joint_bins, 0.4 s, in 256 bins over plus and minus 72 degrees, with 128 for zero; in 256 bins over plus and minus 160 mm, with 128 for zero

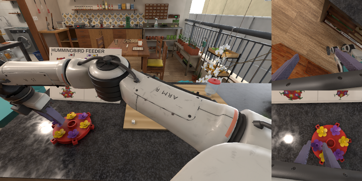R joints 98 -10 -101 39 -92 93 -76, 608 -21 63, 17 -25 -95, -83 -56 0, 41. L joints 0 128 18 97 131 -100 17, 352 408 278, 0 0 -100, 0 -100 0, 128. Torso joints 369. Base. Head -40 34. Camera 138 -57 437, 63 -53 -56, -65 -76 0

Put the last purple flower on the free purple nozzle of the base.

126 128 127 127 127 127 128 73 128 128 128 128 128 128 128 255 128 128 128 128 128 128
